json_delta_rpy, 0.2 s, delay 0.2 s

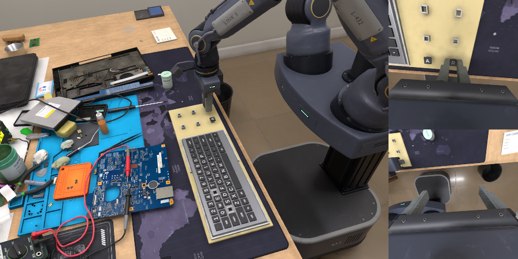R 392 -318 305, 0 0 -100, 0 -100 0, 110. L 447 -52 30, 0 0 -100, 0 -100 0, 15. Base. Camera 634 619 596, -15 -71 -69, -97 26 -6

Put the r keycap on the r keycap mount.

{"left": {"position": {"x": -0.3, "y": 0.0, "z": 5.3}, "rotation": {"roll": 0.1, "pitch": 0.0, "yaw": 0.0}, "grip": 0.00}}
